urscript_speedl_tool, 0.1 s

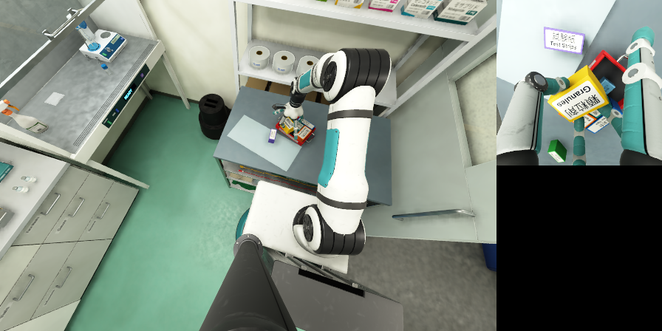R 236 801 571, 2 100 -5, 86 1 52, 60, tips 0 -37 147, 103 -33 138, 22 31 147, -23 31 146, -105 -34 136. Base. Camera 931, 0 93 36, 100 0 0

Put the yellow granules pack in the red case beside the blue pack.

speedl(in_tool([0.127, 0.208, 0.000, -0.02, 0.00, -0.46]), a=5)
rq_move(183)
set_thumb([0.000, 0.000, 0.000])
set_index([0.000, 0.000, 0.000])
set_middle([0.000, 0.000, 0.000])
set_ring([0.000, 0.000, 0.000])
set_little([0.000, 0.000, 0.000])
set_base([0.000, 0.000, 0.00])
